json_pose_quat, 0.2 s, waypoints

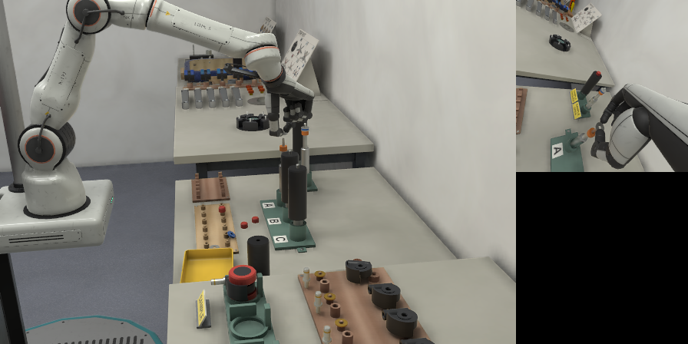R 687 68 222, 2 3 -100, 66 75 4, 7, tips 25 45 155, 25 83 157, 9 63 95, -14 59 85, -30 57 77. Base. Camera 425 -1483 701, 11 93 -35, 99 -13 -3
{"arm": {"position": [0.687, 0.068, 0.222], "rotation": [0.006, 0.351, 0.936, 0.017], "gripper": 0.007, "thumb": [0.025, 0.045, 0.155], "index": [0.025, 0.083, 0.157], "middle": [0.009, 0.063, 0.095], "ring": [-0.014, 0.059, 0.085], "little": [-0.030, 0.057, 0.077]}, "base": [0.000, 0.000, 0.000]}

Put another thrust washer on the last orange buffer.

{"arm": {"position": [0.687, 0.068, 0.221], "gripper": 0.000, "thumb": [0.025, 0.048, 0.154], "index": [0.026, 0.080, 0.155], "middle": [0.009, 0.062, 0.096], "ring": [-0.014, 0.058, 0.086]}}
